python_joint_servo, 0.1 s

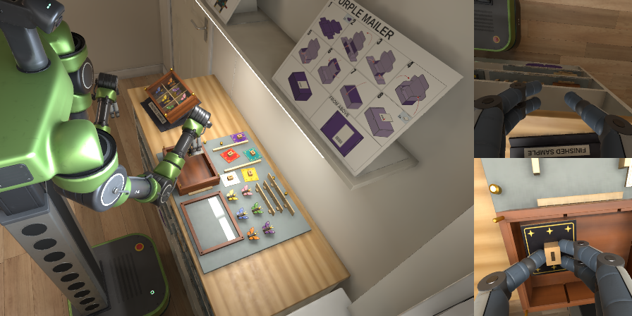R joints -42 30 79 26 -84 135, 492 205 894, 0 -9 -100, 1 -100 9, 13, tips 0 -16 145, 12 15 146, -12 15 146. L joints 64 -11 133 -16 -85 -158, 202 540 903, 0 0 -100, 0 100 0, 28, tips 0 23 146, 12 -22 147, -12 -22 147. Torso joints 613. Base. Camera 137 -740 1982, 36 56 -75, 90 -42 11
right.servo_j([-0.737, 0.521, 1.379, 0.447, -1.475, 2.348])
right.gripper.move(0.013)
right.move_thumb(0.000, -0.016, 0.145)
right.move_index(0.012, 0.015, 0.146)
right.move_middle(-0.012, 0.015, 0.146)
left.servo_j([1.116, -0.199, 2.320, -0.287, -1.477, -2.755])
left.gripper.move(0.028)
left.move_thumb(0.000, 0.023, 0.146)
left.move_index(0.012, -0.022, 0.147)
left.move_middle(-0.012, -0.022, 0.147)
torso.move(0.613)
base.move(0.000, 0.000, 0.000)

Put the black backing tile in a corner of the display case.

right.servo_j([-0.729, 0.520, 1.331, 0.451, -1.447, 2.338])
right.gripper.move(0.000)
right.move_thumb(0.000, -0.007, 0.141)
right.move_index(0.012, 0.006, 0.144)
right.move_middle(-0.012, 0.006, 0.144)
left.gripper.move(0.029)
